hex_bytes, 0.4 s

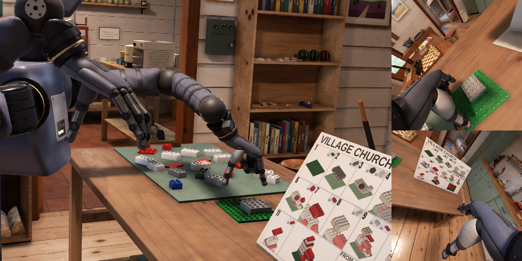R -134 187 851, 0 100 0, 100 0 -2, 96, tips 15 -12 123, 21 106 124, 4 106 125, -13 107 122, -28 104 102. L 161 416 1428, 0 100 0, -98 0 -19, 68, tips 15 11 123, 16 -100 125, 6 -44 74, -10 -40 66, -22 -39 60. Base. Camera 1295, 1 19 98, 100 -5 0

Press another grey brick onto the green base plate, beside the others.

800800800800800800000800800800800800800800800800800800800800800800366A3780380D7F7C726967FE7CF80A7FA83480E800800800800800800800800800800800800
